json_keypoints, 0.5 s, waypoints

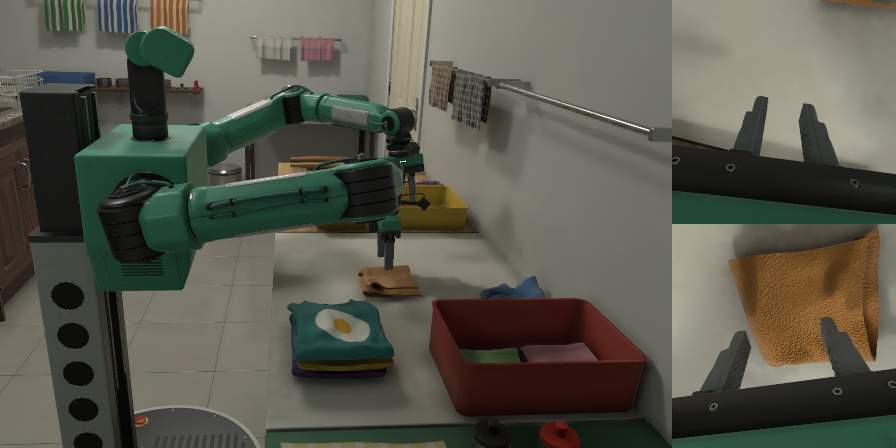R 581 51 62, 5 1 -100, 5 -100 -1, 66. L 659 215 160, 14 -14 -98, -99 -1 -14, 30. Base. Camera 315 -1192 610, 11 93 -34, 99 -10 3
{"right": {"points": [575.0, 49.8, 181.9, 579.1, 94.0, 62.5, 583.1, 8.3, 61.7]}, "left": {"points": [641.6, 232.1, 277.8, 633.9, 214.7, 156.7, 683.7, 215.4, 163.9]}, "base": [0.0, 0.0, 0.000]}

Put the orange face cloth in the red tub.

{"right": {"points": [575.1, 48.5, 174.6, 579.3, 92.6, 55.1, 583.3, 7.0, 54.4]}, "left": {"points": [639.9, 235.3, 278.5, 635.5, 220.9, 156.9, 684.7, 216.8, 165.9]}}
